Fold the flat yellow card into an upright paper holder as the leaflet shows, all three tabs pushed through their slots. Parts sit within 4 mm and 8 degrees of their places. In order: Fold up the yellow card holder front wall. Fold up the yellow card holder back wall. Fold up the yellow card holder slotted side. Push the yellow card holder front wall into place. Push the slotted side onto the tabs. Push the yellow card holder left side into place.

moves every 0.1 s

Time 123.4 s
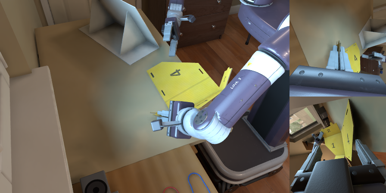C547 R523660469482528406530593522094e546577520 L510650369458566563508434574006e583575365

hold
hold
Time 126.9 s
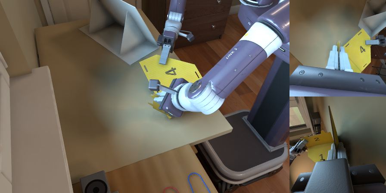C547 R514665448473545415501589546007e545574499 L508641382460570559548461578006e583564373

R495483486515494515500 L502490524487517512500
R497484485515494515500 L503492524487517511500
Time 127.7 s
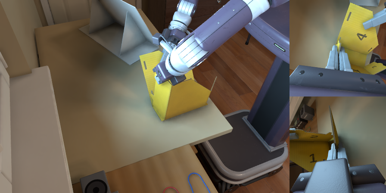C547 R514653436459563434466557575007e560554482 L510639400473584546585499552006e583554388

R505493489510499504500 L500502515494511498500
R505495491508499503500 L501501512496509498500
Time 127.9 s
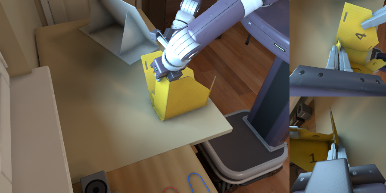C547 R515652433457566438465551579007e564551479 L510640403478587543589500546006e581555391

R503498495505499502500 L501501507499505499500
R502500498 L501500503501502500500
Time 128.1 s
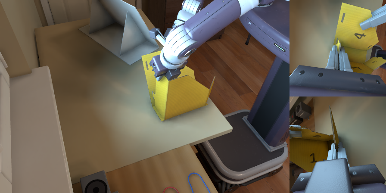C547 R515651433456567440464549580007e566549478 L510640404480588543590500543006e580555392

hold
R501501500501499500500
R501501500
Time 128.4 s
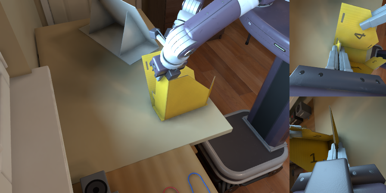C547 R515651433456567440464549580007e566549478 L510640404480588543590500543006e580555392

R502500497504499501500 L500500504500501500500
R503498495506499502500 L500501506499502499500
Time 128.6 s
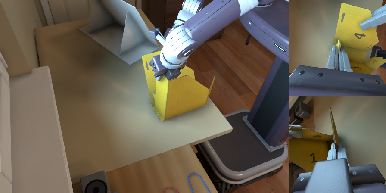C547 R516651432456567441464547581007e567549477 L510640405481589542591500542006e580556393

R503496493508499503500 L500500503500502500500
R504496491508499503500 L501500500503501501500
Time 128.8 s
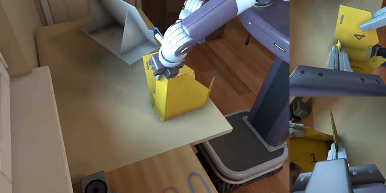C547 R516650431454569444463542583007e569547476 L509641405482589541591500541006e579556393

R505496491508499503500 L502499498
R505497492507499502500
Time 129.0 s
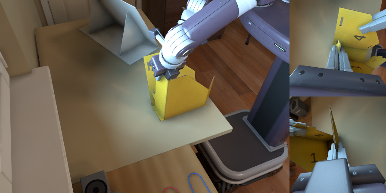C547 R517649429453571448462537585007e572546474 L510641405481588543591500541006e580556393

R503499495505499501500
R503500497503499501500
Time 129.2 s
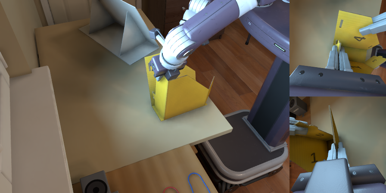C547 R518648427452572451461533586007e574546473 L510641405481588543591500541006e580556392

hold
hold
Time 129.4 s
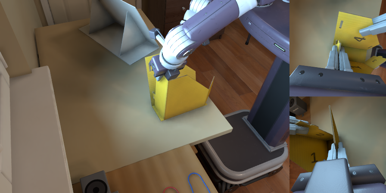C547 R518648427451572451461532586007e574546473 L510641405481588543591499541006e580556393

hold
L501499501
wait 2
L502499501
hold
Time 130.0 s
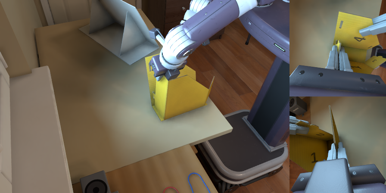C547 R518648427452572451461532586007e574546473 L510641405481588543591500541006e580556393

hold
hold
R501500498503500501500 L501500501
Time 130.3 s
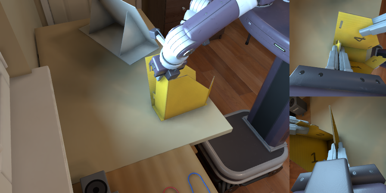C547 R518648427452572451461532586007e574546473 L510641405481588543591500541006e580556393

R502499495506500502500 L501500501500500500500
R503497491509500503500 L501499500501500500500
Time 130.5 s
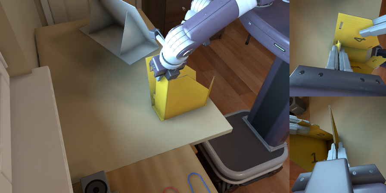C547 R518648426450574454461528588007e576546472 L510641405481588543591500541006e580556393

R505496488510499504500 L502498498502500501500
R505497488509499504500 L502498497502500501500
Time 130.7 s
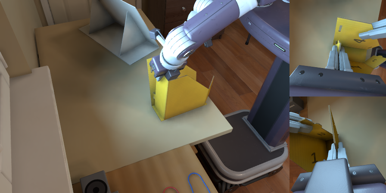C547 R519647424448575459460521589007e579546471 L510641405481588544591500541006e580556392

R504499492506500502500 L502498498502500501500
R502500497503500501500
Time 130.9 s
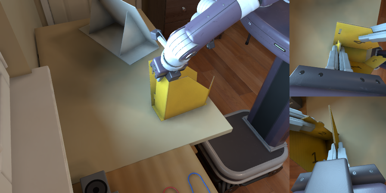C547 R520647422447576463459515590007e580545468 L510641404480587545591500541006e580556391

hold
R500500501
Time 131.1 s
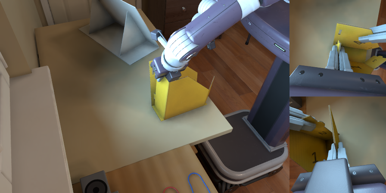C547 R521647421446576463459515590007e580545468 L510641404480587545591500541006e580556391

hold
L501499501500501500534
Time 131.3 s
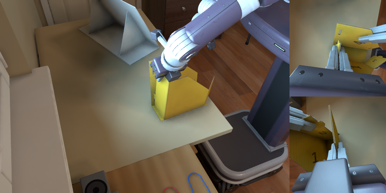C547 R521647421447576463459515590007e580545468 L510641404480587545591500541006e580556391

R500501501
L501499500
